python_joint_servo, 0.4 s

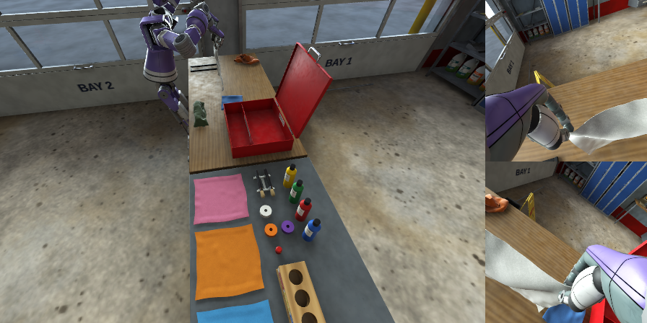R joints 104 65 -68 133 82 -97 66, 363 -200 1191, -18 0 -98, 98 -1 -18, 0, tips 16 42 123, 17 54 124, 7 45 63, -10 44 55. L joints 147 45 -117 134 88 -64 103, 363 73 1192, -14 -27 -95, -97 -14 18, 0, tips 10 -46 121, 20 -50 124, 6 -45 63, -10 -43 56. Torso joints 520. Base. Camera 277 -1669 1734, 10 64 -76, 98 -18 -2
right.servo_j([1.818, 1.133, -1.183, 2.316, 1.437, -1.689, 1.149])
right.gripper.move(0.000)
right.move_thumb(0.016, 0.042, 0.123)
right.move_index(0.017, 0.054, 0.124)
right.move_middle(0.007, 0.045, 0.063)
right.move_ring(-0.010, 0.044, 0.055)
left.servo_j([2.564, 0.789, -2.036, 2.337, 1.541, -1.114, 1.791])
left.gripper.move(0.000)
left.move_thumb(0.010, -0.046, 0.121)
left.move_index(0.020, -0.050, 0.124)
left.move_middle(0.006, -0.045, 0.063)
left.move_ring(-0.010, -0.043, 0.056)
torso.move(0.520)
base.move(0.000, 0.000, 0.000)

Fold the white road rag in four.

right.servo_j([1.785, 1.153, -1.190, 2.336, 1.485, -1.695, 1.151])
right.move_thumb(0.017, 0.057, 0.116)
right.move_index(0.019, 0.039, 0.117)
right.move_ring(-0.010, 0.043, 0.056)
left.servo_j([2.531, 0.810, -2.040, 2.366, 1.577, -1.110, 1.791])
left.move_thumb(0.018, -0.057, 0.117)
left.move_index(0.020, -0.038, 0.117)
left.move_middle(0.006, -0.044, 0.063)
left.move_ring(-0.010, -0.042, 0.056)
